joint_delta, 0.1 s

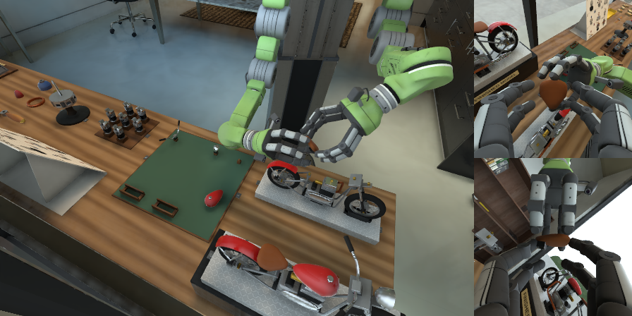R joints 21 4 10 73 -94 89 86, 594 -156 270, 59 73 35, 23 -57 79, 45, tips 18 -30 147, 18 32 147, -18 21 145, -18 -21 145. L joints -18 5 68 39 72 -102 74, 582 -134 289, 16 -73 -67, -95 -29 9, 57, tips 18 37 146, 18 -37 147, -18 -37 146, -18 37 147. Torso joints 783. Base. Camera 989 -327 689, -66 1 -75, -1 100 2

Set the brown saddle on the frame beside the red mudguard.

R500500500500500500500485t500508498i501488497m500497499r500502499 L499500498501499503498501t500501501i500500500m500500501r500500501 B500500500
